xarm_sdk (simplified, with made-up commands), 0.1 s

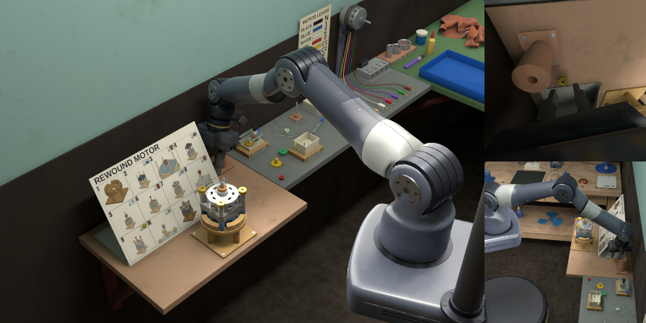R 628 -246 48, 7 34 -94, -98 21 1, 33. Base. Camera 54 1064 1189, 27 -74 -62, -94 -34 -1
arm.set_servo_cartesian([627.9, -246.2, 47.6, 179.6, 20.1, -102.4])
arm.set_gripper_position(251)
base.move(0.0, 0.0, 0.0)

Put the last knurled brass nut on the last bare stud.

arm.set_servo_cartesian([628.5, -246.8, 46.3, 180.0, 20.3, -101.9])
base.move(0.0, 0.1, 0.0)
